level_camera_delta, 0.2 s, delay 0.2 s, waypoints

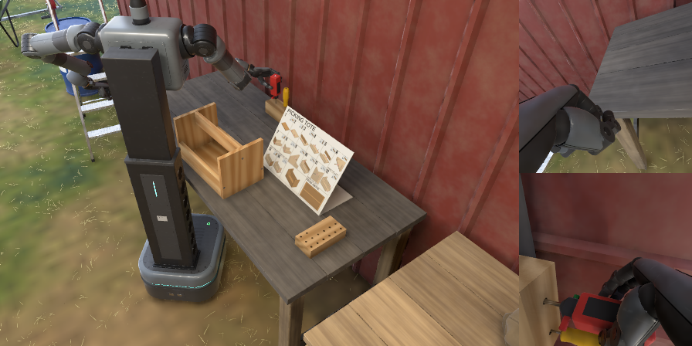R 61 1102 1967, 61 50 -62, 75 -11 66, 35, tips 3 19 122, 26 69 125, 6 73 125, -15 75 121. L -826 1173 1954, 22 97 -11, -43 -1 -90, 0, tips 37 -63 103, 25 -43 64, 6 -41 65, -13 -38 59. Base. Camera 2048, -1 66 76, 100 1 0

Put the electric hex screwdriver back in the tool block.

R500502500500500500485t508531492i499483495m500489497r501496500 L500500499500500500501t499498499i500500501m500500500r500500500 B500500500
